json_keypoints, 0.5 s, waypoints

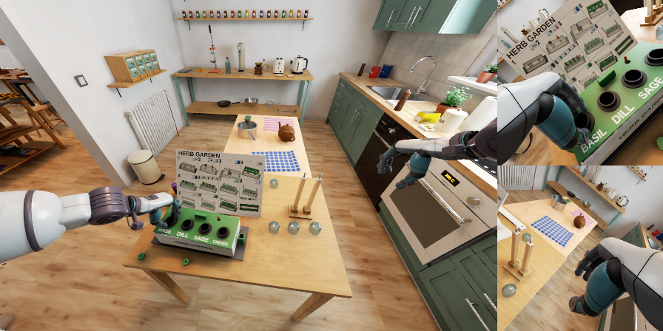R 596 -404 343, 0 0 -100, 98 18 0, 45, tips 21 25 153, 34 90 155, 9 91 155. L 489 373 112, 0 -1 -100, -95 31 0, 33, tips 21 -30 153, 34 -82 154, 9 -85 155. Base. Camera 161 10 714, 75 9 -65, 12 -99 0
{"right": {"points": [596.1, -403.9, 463.2, 563.9, -409.8, 343.2, 628.1, -397.7, 343.2], "thumb": [21.4, 24.8, 153.4], "index": [33.6, 90.3, 154.9], "middle": [9.3, 90.7, 154.9]}, "left": {"points": [489.7, 374.6, 232.4, 463.9, 381.5, 112.5, 514.6, 365.1, 112.5], "thumb": [21.5, -29.9, 152.9], "index": [34.0, -82.3, 154.2], "middle": [9.1, -85.0, 154.8]}, "base": [0.0, 0.0, 0.000]}

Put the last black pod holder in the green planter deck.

{"right": {"points": [596.2, -403.8, 463.0, 564.0, -409.8, 343.0, 628.2, -397.6, 343.0], "thumb": [21.3, 24.9, 153.4], "index": [34.0, 90.9, 154.9], "middle": [9.3, 90.6, 154.9]}, "left": {"points": [489.4, 374.5, 230.5, 458.6, 383.0, 110.5, 519.0, 363.4, 110.4], "thumb": [21.2, -23.6, 153.0], "index": [34.0, -88.1, 154.0], "middle": [8.9, -91.5, 154.5]}}
